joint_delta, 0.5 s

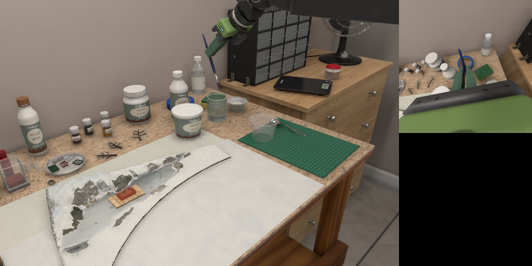R joints -50 232 0 -43 0, 655 718 228, 47 56 -68, 76 -65 0, 7. Torso joints 763. Camera -362 663 482, 88 9 -47, 8 -100 -3

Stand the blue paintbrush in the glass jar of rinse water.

R500502500495500493 T459
